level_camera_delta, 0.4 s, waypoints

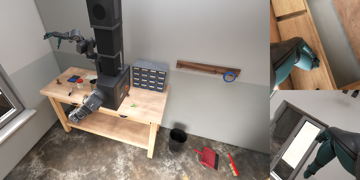R -697 489 1204, -72 69 -5, -69 -72 -4, 96, tips 15 -12 123, 21 106 124, 4 106 125, -13 107 122. L -619 1310 1243, -33 37 87, -93 2 -36, 0, tips 15 -40 124, 21 -51 126, 5 -47 124, -12 -46 120. Base. Camera 2045, 0 64 77, 100 0 0

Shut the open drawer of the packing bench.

R500499502500500500500 L500498504500500500500t500496498i500503499m499498501r499495502 B500500500
